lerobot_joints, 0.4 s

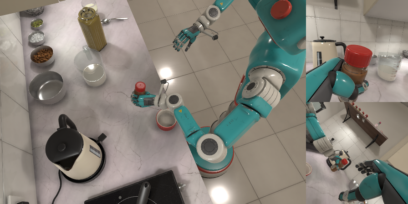R joints 110 45 -112 120 -17 -4 116, 332 35 1152, 21 61 -77, 32 70 64, 55, tips 10 -2 82, 14 64 83, 3 63 83, -8 64 80, -19 64 70. L joints 34 67 -49 113 -12 -49 145, 429 237 1064, 78 -39 -49, -56 -79 -26, 18, tips 10 -15 80, 14 -41 80, 3 -44 81, -9 -49 80, -18 -52 72. Torso joints 462. Camera 182 581 1807, 21 -40 -89, -90 -44 -1
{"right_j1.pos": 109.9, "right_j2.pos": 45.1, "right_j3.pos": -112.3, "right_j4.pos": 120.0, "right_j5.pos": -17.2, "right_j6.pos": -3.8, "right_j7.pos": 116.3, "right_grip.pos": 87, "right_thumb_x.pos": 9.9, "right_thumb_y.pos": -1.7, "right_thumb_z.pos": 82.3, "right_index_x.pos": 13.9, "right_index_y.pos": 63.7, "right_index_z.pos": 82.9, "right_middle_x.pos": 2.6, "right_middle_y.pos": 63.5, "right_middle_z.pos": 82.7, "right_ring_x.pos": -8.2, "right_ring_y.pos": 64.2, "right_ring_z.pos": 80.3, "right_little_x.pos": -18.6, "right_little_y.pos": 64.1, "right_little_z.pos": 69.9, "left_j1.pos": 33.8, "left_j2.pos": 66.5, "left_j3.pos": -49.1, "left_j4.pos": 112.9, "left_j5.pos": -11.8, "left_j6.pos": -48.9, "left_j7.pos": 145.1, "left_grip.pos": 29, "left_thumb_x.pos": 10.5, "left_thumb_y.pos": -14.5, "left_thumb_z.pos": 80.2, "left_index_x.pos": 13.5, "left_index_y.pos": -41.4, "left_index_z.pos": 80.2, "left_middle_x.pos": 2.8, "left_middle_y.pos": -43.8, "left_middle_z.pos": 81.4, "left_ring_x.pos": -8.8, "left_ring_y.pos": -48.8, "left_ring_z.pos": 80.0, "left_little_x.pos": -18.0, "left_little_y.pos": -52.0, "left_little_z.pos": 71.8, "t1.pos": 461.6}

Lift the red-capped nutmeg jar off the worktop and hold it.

{"right_j1.pos": 120.0, "right_j2.pos": 38.3, "right_j3.pos": -119.7, "right_j4.pos": 131.8, "right_j5.pos": 10.0, "right_j6.pos": -38.3, "right_j7.pos": 129.6, "right_grip.pos": 88, "right_thumb_x.pos": 10.0, "right_thumb_y.pos": -2.0, "right_thumb_z.pos": 82.2, "right_index_x.pos": 13.8, "right_index_y.pos": 63.8, "right_index_z.pos": 82.9, "right_middle_x.pos": 2.6, "right_middle_y.pos": 63.6, "right_middle_z.pos": 82.7, "right_ring_x.pos": -8.3, "right_ring_y.pos": 64.0, "right_ring_z.pos": 80.3, "right_little_x.pos": -18.6, "right_little_y.pos": 64.1, "right_little_z.pos": 69.9, "left_j1.pos": 32.6, "left_j2.pos": 62.3, "left_j3.pos": -50.3, "left_j4.pos": 120.5, "left_j5.pos": -18.9, "left_j6.pos": -57.0, "left_j7.pos": 140.5, "left_grip.pos": 5, "left_thumb_x.pos": 14.6, "left_thumb_y.pos": -52.1, "left_thumb_z.pos": 59.4, "left_index_x.pos": 12.5, "left_index_y.pos": -23.4, "left_index_z.pos": 73.2, "left_middle_x.pos": 3.1, "left_middle_y.pos": -34.5, "left_middle_z.pos": 76.7, "left_ring_x.pos": -8.3, "left_ring_y.pos": -40.9, "left_ring_z.pos": 78.1, "left_little_x.pos": -17.0, "left_little_y.pos": -48.0, "left_little_z.pos": 71.8, "t1.pos": 461.6}
